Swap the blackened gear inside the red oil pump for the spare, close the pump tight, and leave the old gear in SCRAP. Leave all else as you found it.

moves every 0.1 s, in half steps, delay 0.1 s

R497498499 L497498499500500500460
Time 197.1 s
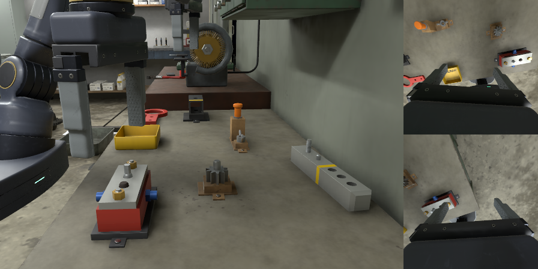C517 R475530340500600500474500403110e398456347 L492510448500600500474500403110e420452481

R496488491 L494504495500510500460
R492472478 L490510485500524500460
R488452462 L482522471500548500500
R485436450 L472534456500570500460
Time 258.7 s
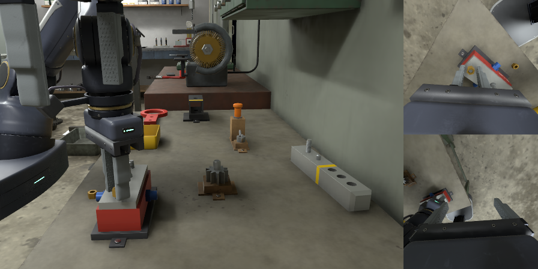C517 R471514327500600500474500403110e394455344 L466562370500600500468500595028e446474440

L498498501500622500500
L498498501500624500500
L498498501498618501472
L498498501498576501500
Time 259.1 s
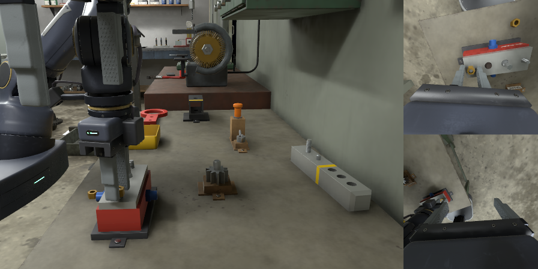C517 R471514327500600500474500403110e394455344 L466562370500600500541500591028e451479443

L499500503500530500500
hold
hold
L497498502
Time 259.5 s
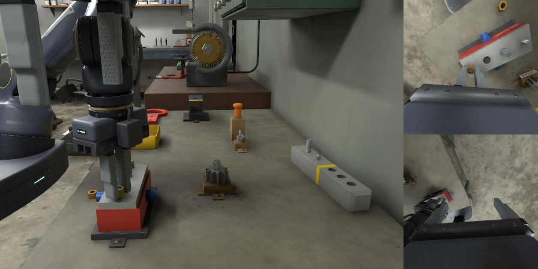C517 R471514327500600500474500403110e394455344 L466562370500600501553500585016e452479443

L497498502499492498500
L497498502500452500500
L497498502500408500500e488490494
L497498502500384500500
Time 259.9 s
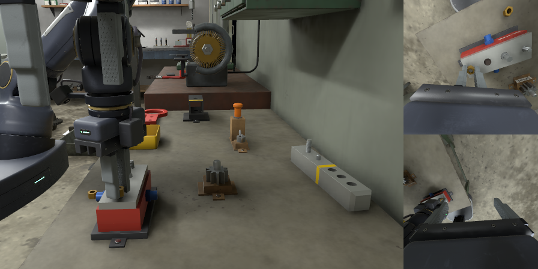C517 R471514327500600500474500403110e394455344 L466562370500600500523500597016e450478443

L497498502500380500500
L497498502500376500500
L497498502500380500500
L498498501500380500500
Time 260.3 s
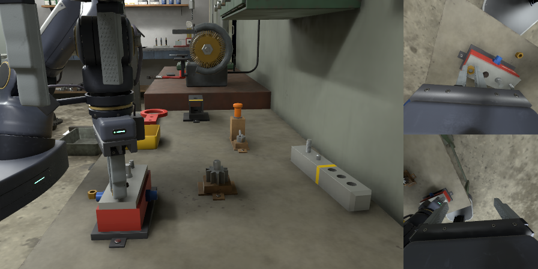C517 R471514327500600500474500403110e394455344 L466562370500600500442500581016e445474440

L498498501500378500500
L498498501500376500500
L498498501500380500500
L498498501500378500500
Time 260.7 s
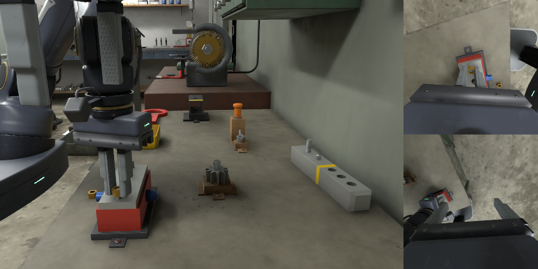C517 R471514327500600500474500403110e394455344 L466562370500600500400500508016e440470437

L498498501500380500500
L498498501500380500500
L498498501500378500500
L498498501502378499500
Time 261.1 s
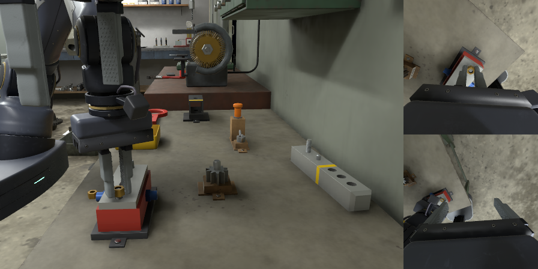C517 R471514327500600500474500403110e394455344 L466562370500600500429500430016e434467432

L498498501500380500500
L498498501500376500500
L498498501500380500500
L498498501500378500500
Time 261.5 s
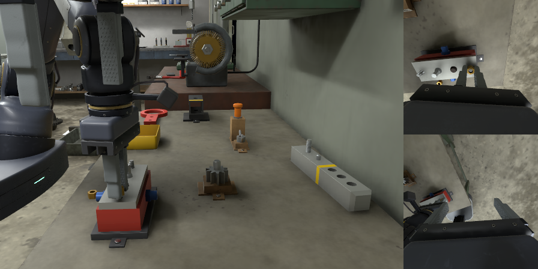C517 R471514327500600500474500403110e394455344 L466562370500600500506500400016e427466428

L498498501500378500500
L498498501500380500500
L498498501500378500500
L498498501500378500500
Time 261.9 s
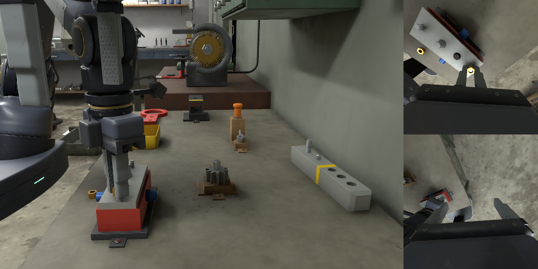C517 R471514327500600500474500403110e394455344 L466562370500600500586500449016e420465422

L498498501500386500500
L497494502500428500500
L498490504500468500500
L499490503
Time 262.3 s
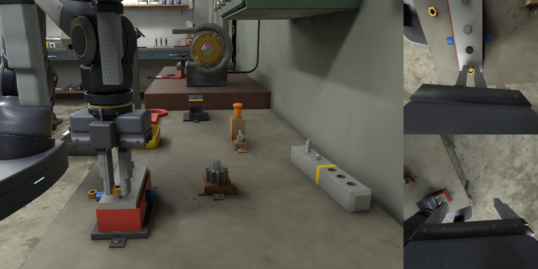C517 R471514327500600500474500403110e395455344 L466561370500600500599500490016e416466419

hold
hold
hold
L498486501500508500500
L492472503500518500500
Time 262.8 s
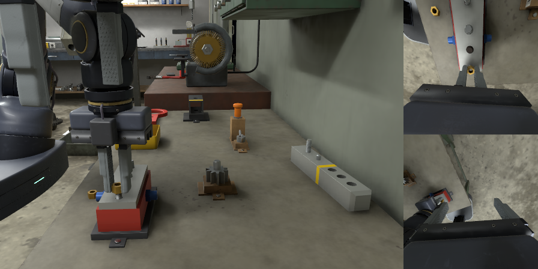C517 R471514327500600500474500403110e394455344 L466560370500600500599500488016e416465419

L467472501500544500500
L437484500500572500500
L421502498500590500500
L425516501500594500500
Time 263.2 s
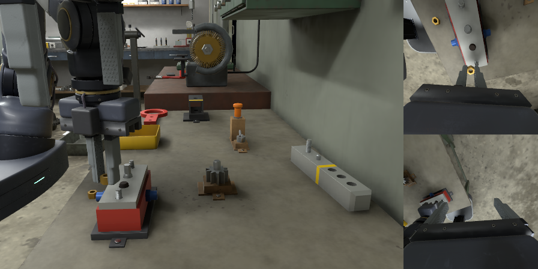C517 R471514327500600500474500403110e394455344 L458556370500600500589500454016e413461424

L440540500500596500500
L457560501500596500500
L474570501500592500500
L484570501500588500500
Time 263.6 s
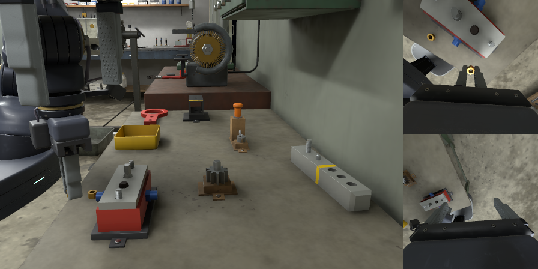C517 R471514327500600500474500403110e395455344 L446568370500600500532500405016e416462425

L494556502498568501500
L497546502498546501500
L498532501500524500500
L498520501500508500518
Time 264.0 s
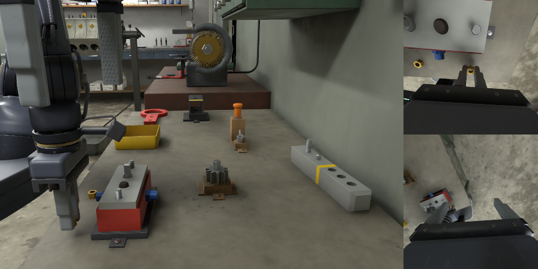C517 R471514327500600500474500403110e395455344 L446577370500600500497500400016e422466422

L500508500
L499502503
hold
hold
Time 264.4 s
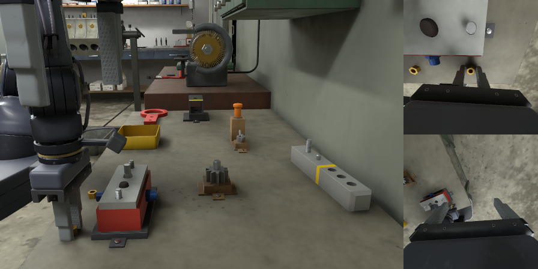C517 R471514327500600500474500403110e394455344 L446579370500600500496500400034e422467422

hold
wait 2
L499482503500500500540
L499464503500504500540
L499446503500526500540
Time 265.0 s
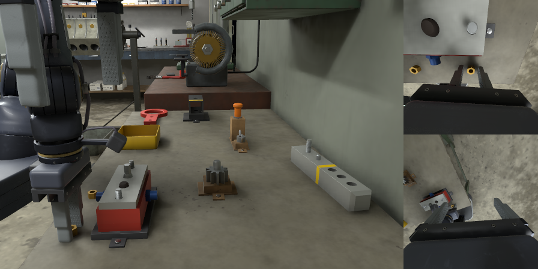C517 R471514327500600500474500403110e395455344 L446576370500600500495500400034e421465423

L499434503500552500540
L507418507500576500540
L515410514500590500529
L532416529500596500500
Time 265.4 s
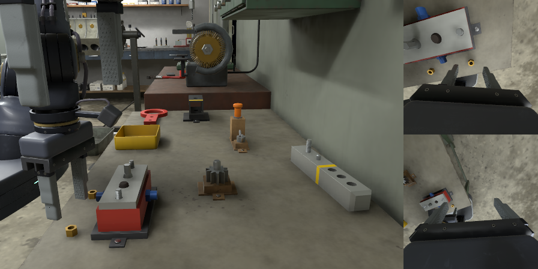C517 R471514327500600500474500403110e395455344 L447563370500600500457500410073e423460433

L548434545500596500500
L563462556500596500500
L568488560500592500500
L559510554500582500500
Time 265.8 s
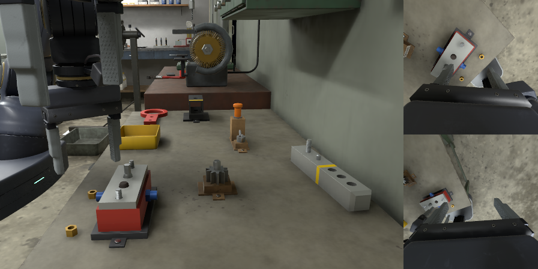C517 R471514327500600500474500403110e395455344 L459552381500600500407500464080e431459446

L543520541500564500500
L524526525500542500500
L510528510500522500500
hold
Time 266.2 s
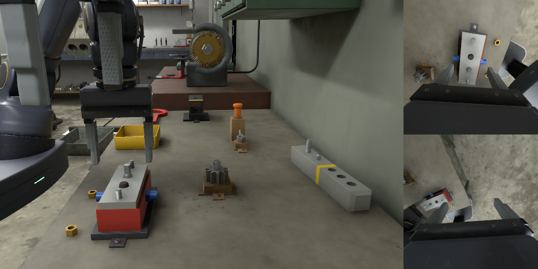C517 R471514327500600500474500403110e394455344 L466556387500600500400500495080e436462450

L498504501
hold
hold
L498500501
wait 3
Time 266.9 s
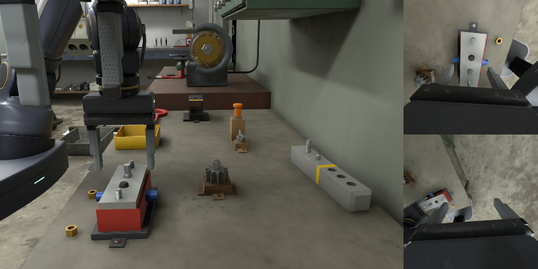C517 R471514327500600500474500403110e394455344 L466558386500600500400500496080e436462449

L498510501500500500490
L498520501
L498530501
L498530501
L498528501
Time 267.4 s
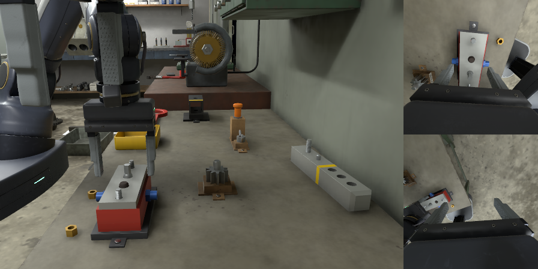C517 R471514327500600500474500403110e394455344 L465562386499600500400499496076e438464448

L498522501
L498512501
hold
hold
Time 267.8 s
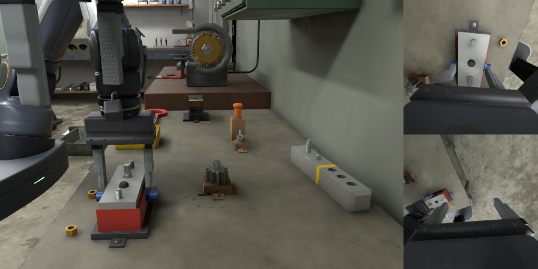C517 R471514327500600500474500403110e394455344 L465566386499600500400499496070e439465447

L499498503499500498460
L498498501500500500460
L498498501500500500460
hold
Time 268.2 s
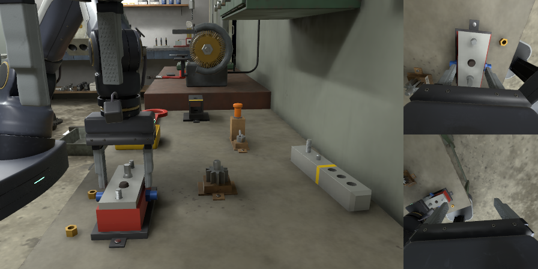C517 R471514327500600500474500403110e394455344 L465566386500600500400500496058e439465447

L498498501500500500460
L498500501500500500490
L498500501499500498490
L499500503500500500490
hold
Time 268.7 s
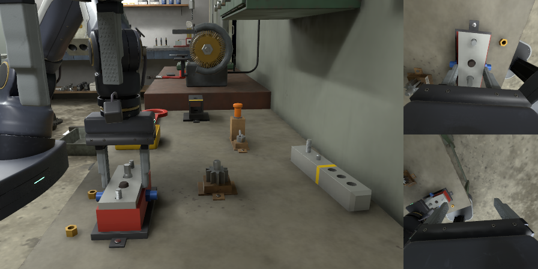C517 R471514327500600500474500403110e394455344 L465566386500600500400500496058e439465447

hold
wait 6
L498482501
L498466501
L497452499
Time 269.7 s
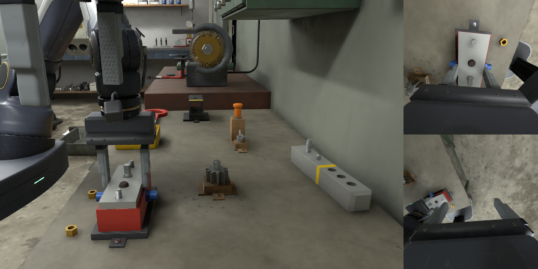C517 R471514327500600500474500403110e394455344 L466563386499600500400499496058e438464448

L500448500
L514448493
L535454483
L569472467
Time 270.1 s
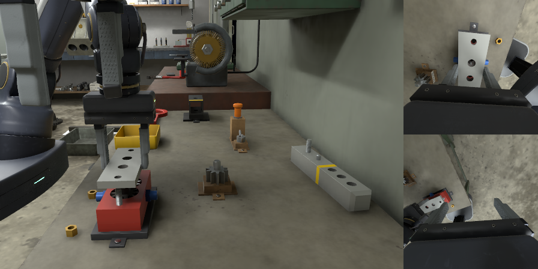C517 R471514328500600500474500403110e394455344 L467555385499600500400500496058e437463449

L595492454
L602520451499500498500
L593544455
L564576470
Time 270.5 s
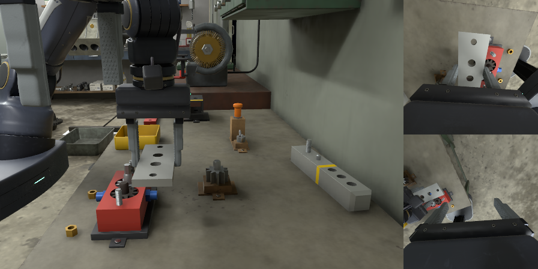C517 R471514327500600500474500403110e394455344 L486555376499600500400499496058e446476438

L534598486
L512592496
L503574501
L498546501
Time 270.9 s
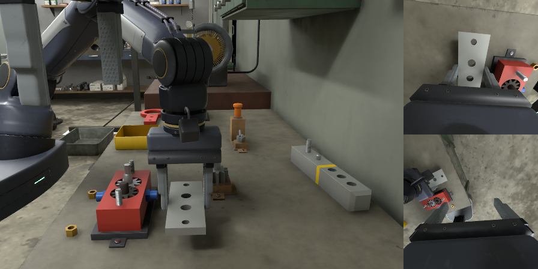C517 R471514327500600500474500403110e394455344 L493574373500600500400500496058e451486433

L497530502500500500515
hold
L498502501
hold
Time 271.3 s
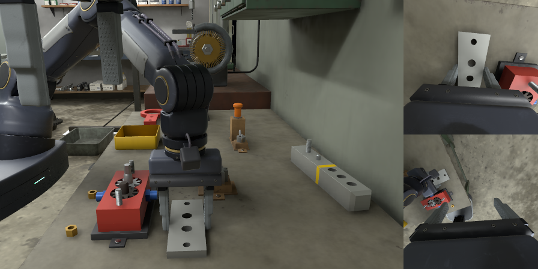C517 R471514327500600500474500403110e394455344 L493579373500600500400500496058e452488432

hold
hold
hold
hold
L499480503500500500462
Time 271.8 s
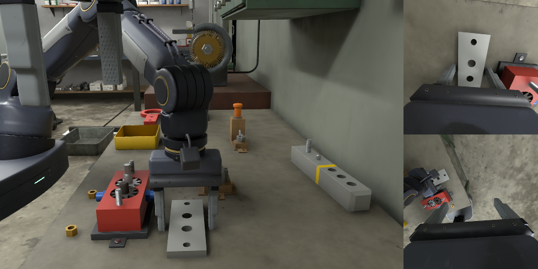C517 R471514327500600500474500403110e394455344 L493579373500600500400500496073e452488432

L499460503
L497432502
L489412502
L474396508
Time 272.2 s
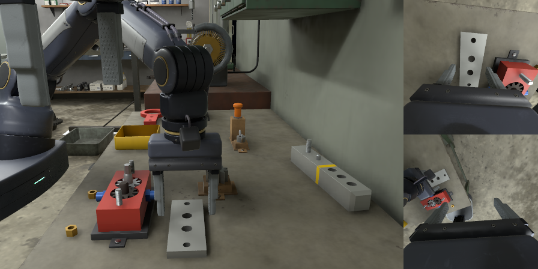C517 R471514327500600500474500403110e394455344 L492567373500600500400500496061e450482434

L453400516
L420432526
L396470533e459436550
L393500535
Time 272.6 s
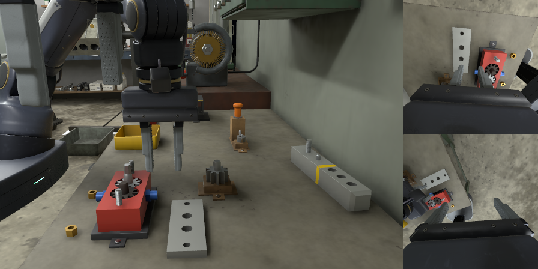C517 R471514327500600500474500403110e394455344 L478553377500600500400500496035e441469442

L413512528
L445522519
L474526508
L492518503
